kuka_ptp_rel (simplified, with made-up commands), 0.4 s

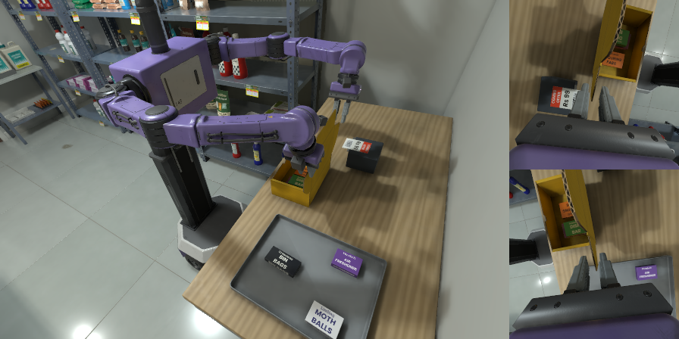R joints 95 18 84 45 84 98 -94, 666 -112 220, 0 34 -94, 100 -1 -1, 22. L joints 91 27 93 49 74 104 -100, 663 190 220, 0 -34 -94, -100 -2 0, 22. Torso joints 815. Base. Camera 859 -629 739, -44 59 -68, 85 52 -10

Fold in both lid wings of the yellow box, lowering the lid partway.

R: PTP_REL {A1 -1.77, A2 -0.32, A3 0.19, A4 0.67, A5 -0.11, A6 -2.71, A7 1.55}
R: GRIP(15.8)
L: PTP_REL {A1 -1.84, A2 -0.42, A3 0.15, A4 0.50, A5 0.24, A6 -2.33, A7 1.43}
L: GRIP(15.8)
